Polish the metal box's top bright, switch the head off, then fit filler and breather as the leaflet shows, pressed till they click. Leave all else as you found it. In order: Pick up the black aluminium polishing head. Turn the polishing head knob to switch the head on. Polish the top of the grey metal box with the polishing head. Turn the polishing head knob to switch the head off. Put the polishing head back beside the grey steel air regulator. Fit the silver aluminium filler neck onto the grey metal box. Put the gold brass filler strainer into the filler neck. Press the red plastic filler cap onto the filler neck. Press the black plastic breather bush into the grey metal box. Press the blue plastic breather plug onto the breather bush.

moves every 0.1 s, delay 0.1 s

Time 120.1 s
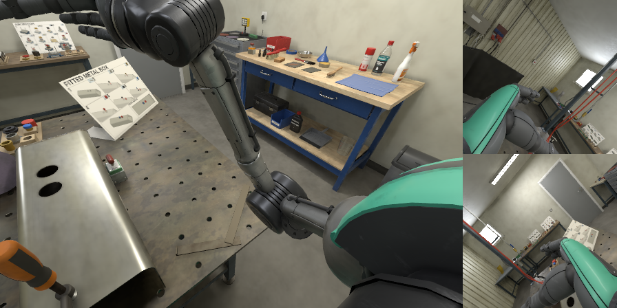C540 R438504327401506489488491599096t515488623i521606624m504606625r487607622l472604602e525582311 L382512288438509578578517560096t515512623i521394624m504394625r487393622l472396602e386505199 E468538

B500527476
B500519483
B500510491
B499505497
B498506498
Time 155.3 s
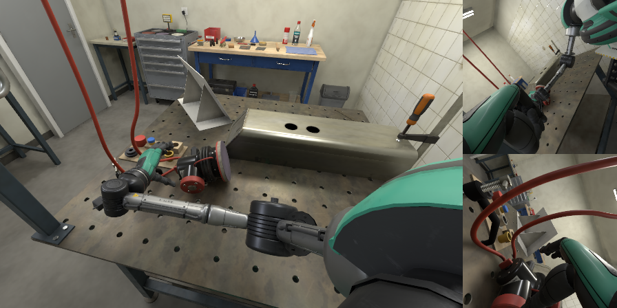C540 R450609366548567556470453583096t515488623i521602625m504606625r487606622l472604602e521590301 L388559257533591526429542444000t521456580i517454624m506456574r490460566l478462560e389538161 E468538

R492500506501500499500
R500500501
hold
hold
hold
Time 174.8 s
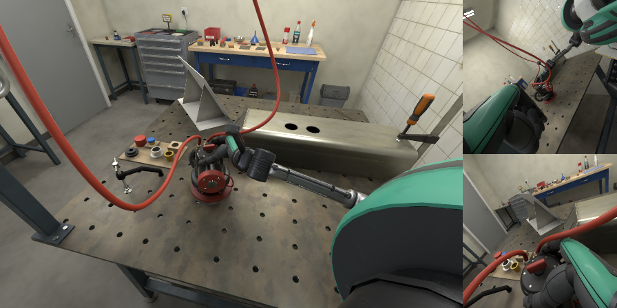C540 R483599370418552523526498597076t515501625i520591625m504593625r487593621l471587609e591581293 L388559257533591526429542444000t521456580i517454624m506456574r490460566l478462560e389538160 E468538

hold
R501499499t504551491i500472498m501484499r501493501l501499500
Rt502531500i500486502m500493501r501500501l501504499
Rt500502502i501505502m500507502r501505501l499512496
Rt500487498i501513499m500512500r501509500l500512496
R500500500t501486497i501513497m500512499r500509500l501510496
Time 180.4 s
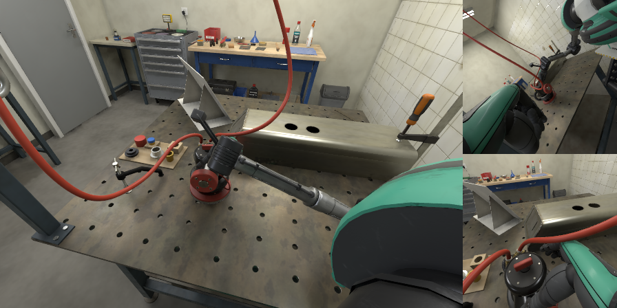C540 R489598365450576542566501575096t515488623i521606624m504607625r488607622l472602603e573589300 L388559257533591526429542444000t521456580i517454624m506456574r490460566l478462560e389538161 E468538

hold
hold
hold
hold
hold
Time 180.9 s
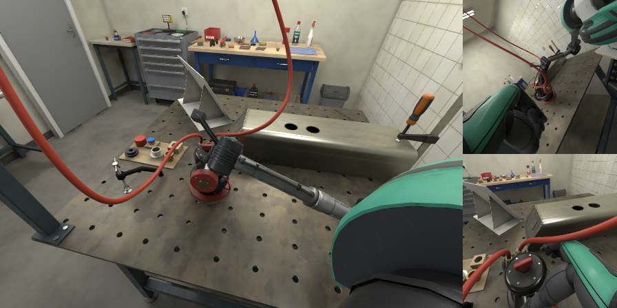C540 R489598365450576542566501575096t515488623i521606624m504607625r488607622l472602603e573589300 L388559257533591526429542444000t521456580i517454624m506456574r490460566l478462560e389538161 E468538

hold
hold
hold
hold
hold
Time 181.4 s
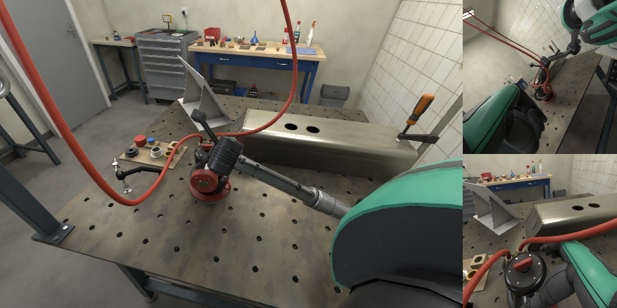C540 R489598365450576542566501575096t515488623i521606624m504607625r488607622l472602603e573589300 L388559257533591526429542444000t521456580i517454624m506456574r490460566l478462560e389538161 E468538

hold
hold
hold
hold
hold
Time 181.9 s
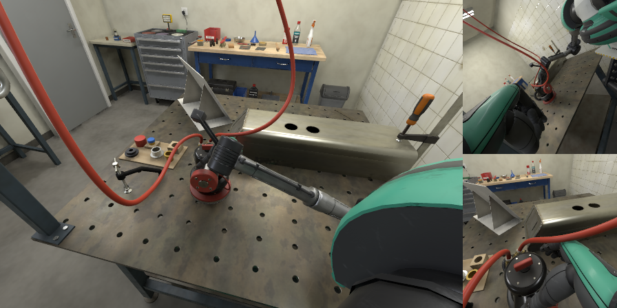C540 R489598365450576542566501575096t515488623i521606624m504607625r488607622l472602603e573589300 L388559257533591526429542444000t521456580i517454624m506456574r490460566l478462560e389538161 E468538

hold
hold
hold
hold
hold
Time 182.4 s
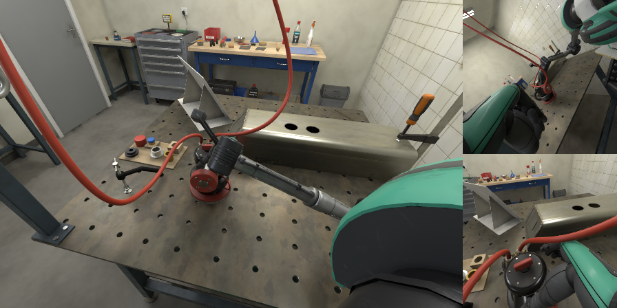C540 R489598365450576542566501575096t515488623i521606624m504607625r488607622l472602603e573589300 L388559257533591526429542444000t521456580i517454624m506456574r490460566l478462560e389538161 E468538

hold
hold
hold
hold
hold
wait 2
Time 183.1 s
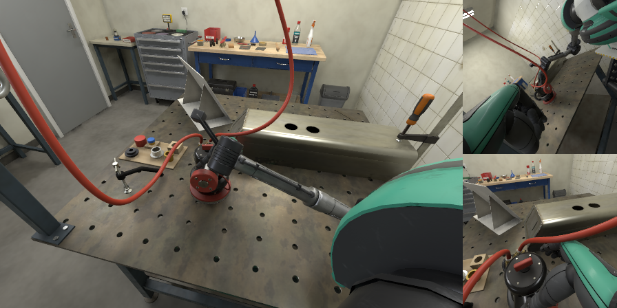C540 R489598365450576542566501575096t515488623i521606624m504607625r488607622l472602603e573589300 L388559257533591526429542444000t521456580i517454624m506456574r490460566l478462560e389538161 E468538

hold
hold
hold
hold
hold
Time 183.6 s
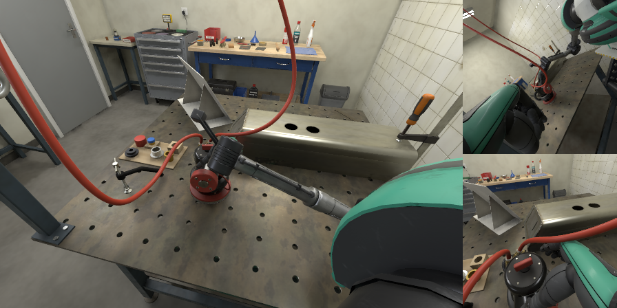C540 R489598365450576542566501575096t515488623i521606624m504607625r488607622l472602603e573589300 L388559257533591526429542444000t521456580i517454624m506456574r490460566l478462560e389538161 E468538

hold
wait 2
R498497499500507499500
R495495499500513499500
R491497500500515499500e469506508
R489501502500513499500
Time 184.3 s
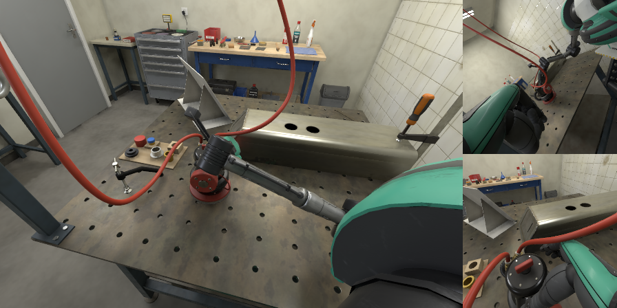C540 R488597365455576546572501569096t515488623i521606624m504607625r488607622l472602603e567591301 L388559257533591526429542444000t521456580i517454624m506456574r490460566l478462560e389538161 E468538

R490507506500508499500
R491513509
R493515509
R494512507
R496506504
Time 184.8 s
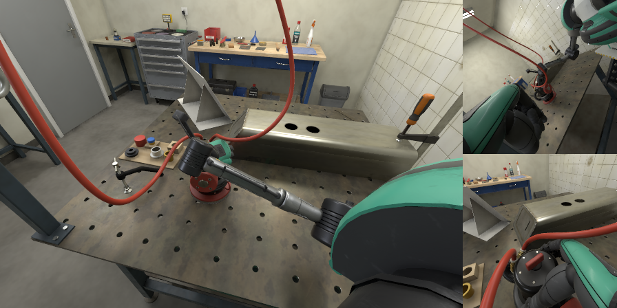C540 R483601368462577551580500559096t515488623i521606624m504607625r488607622l472602603e557593303 L388559257533591526429542444000t521456580i517454624m506456574r490460566l478462560e389538160 E468538

hold
hold
R499501500500500500500i499498501
Ri499497501
Rt500509501i500497501m500495500r500495500l500495503
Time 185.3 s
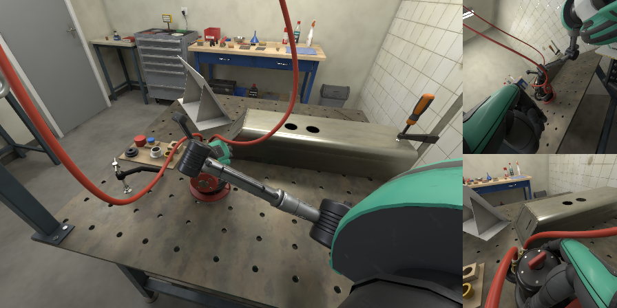C540 R483603370462577552581500559096t515488623i521608623m504607625r488607622l472602603e557593303 L388559257533591526429542444000t521456580i517454624m506456574r490460566l478462560e389538161 E468538

hold
Rt500508501i500498501m500495500r500496500l500495502
Rt500506500m500495500r500496500l500495502
Rt500506500m500495500r500496500l500495502
Rt500505500m500495500r500496500l499494501
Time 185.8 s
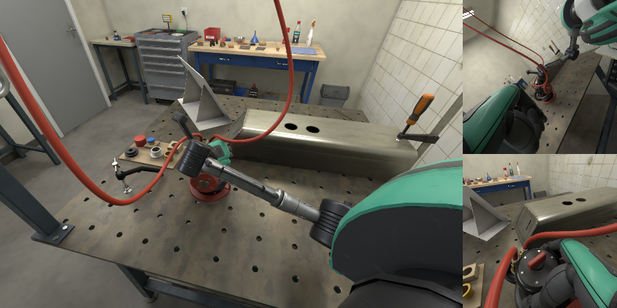C540 R483603370462577552581500559089t515500624i521608623m504599625r488600622l473591608e556593303 L388559257533591526429542444000t521456580i517454624m506456574r490460566l478462560e389538161 E468538

Rm501500500r500496500l499495501
Rt500518500i499489503m500495500r500499500l499509496
Rt502538496i499478505m500489500
Rt504554487i499470505m500483499
hold
